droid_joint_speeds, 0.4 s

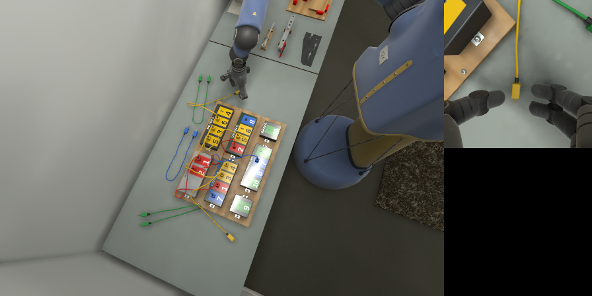R joints 116 22 -123 110 -61 15 -115, 711 -63 882, 0 0 -100, 33 -94 0, 36, tips 0 -31 159, 15 28 160, -15 28 160. Torso joints 607. Base. Camera 724 614 2005, 5 -32 -95, -100 -1 -5

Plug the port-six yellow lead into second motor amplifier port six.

[-0.01, 0.00, 0.00, 0.00, 0.00, -0.01, 0.01, 0.83, 0.000, 0.009, -0.001, 0.000, -0.005, -0.001, 0.000, -0.006, -0.001, 0.000, 0.000, 0.000, 0.000]
